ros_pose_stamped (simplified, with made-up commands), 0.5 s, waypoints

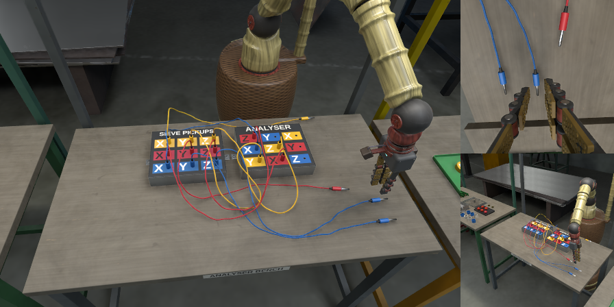R 693 265 93, 0 17 -98, -100 0 0, 24. Base. Camera 1162 -269 809, -66 10 -75, 11 99 3
pose: {position: {x: 0.6929, y: 0.2647, z: 0.0928}, orientation: {x: -0.705, y: 0.704, z: 0.062, w: 0.062}}
gripper: {position: 0.0236}
base: {forward: 0.0000, left: 0.0000, turn_left: 0.000}

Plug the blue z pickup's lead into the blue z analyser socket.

pose: {position: {x: 0.6927, y: 0.2614, z: 0.0262}, orientation: {x: -0.721, y: 0.688, z: 0.062, w: 0.060}}
gripper: {position: 0.0224}
base: {forward: 0.0000, left: 0.0002, turn_left: 0.000}
